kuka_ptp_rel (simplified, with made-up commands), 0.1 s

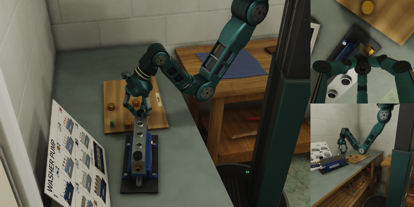R joints -29 27 116 -10 -103 -170, 474 202 155, 0 0 -100, -97 -24 0, 23, tips 0 -19 151, 18 10 151, -17 10 151. Torso joints 652. Base. Camera 333 1253 934, 6 -82 -57, -100 -7 -2

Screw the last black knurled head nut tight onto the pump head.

PTP_REL {A1 -0.67, A2 0.19, A3 -0.46, A4 -2.74, A5 -0.32, A6 2.60}
GRIP(7.7)
SET_thumb({thumb_x 0.0, thumb_y 3.2, thumb_z -2.2})
SET_index({index_x -3.0, index_y -2.0, index_z -4.1})
SET_middle({middle_x 3.1, middle_y -2.0, middle_z -4.1})
